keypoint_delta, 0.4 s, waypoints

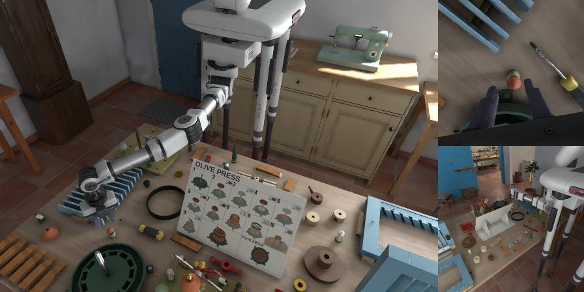R -397 887 615, 0 100 -1, 84 0 54, 39. Base. Camera 972, 1 64 77, 100 -2 0

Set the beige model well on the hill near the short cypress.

R508513490498500503497500504 B500500500
